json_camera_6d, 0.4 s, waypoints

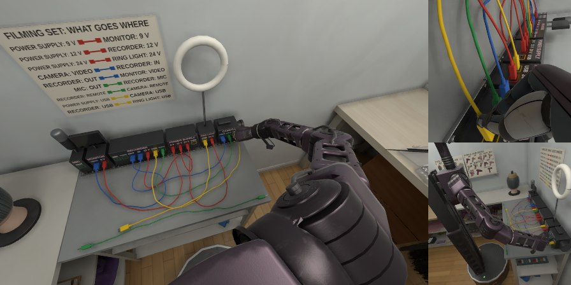R 114 -24 828, -20 0 98, -96 21 -20, 0, tips 23 33 105, 16 38 104, 6 36 57, -8 35 50, -18 34 46. Base. Head -35 52. Camera 702, 0 -62 -79
{"arm": {"position": [0.114, -0.024, 0.828], "rotation": [0.207, 0.977, 0.042, -0.957, 0.211, -0.199], "gripper": 0.000, "thumb": [0.023, 0.033, 0.105], "index": [0.016, 0.038, 0.104], "middle": [0.006, 0.036, 0.057], "ring": [-0.008, 0.035, 0.050], "little": [-0.018, 0.034, 0.046]}, "base": [0.000, 0.000, 0.000], "head": [-0.614, 0.908]}

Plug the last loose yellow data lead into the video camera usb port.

{"arm": {"position": [0.116, -0.016, 0.830], "rotation": [0.205, 0.977, 0.051, -0.957, 0.211, -0.199], "gripper": 0.000, "thumb": [0.014, 0.040, 0.102], "index": [0.016, 0.034, 0.102], "middle": [0.006, 0.036, 0.058], "ring": [-0.008, 0.035, 0.052], "little": [-0.018, 0.034, 0.046]}, "base": [0.000, 0.000, 0.001], "head": [-0.615, 0.908]}
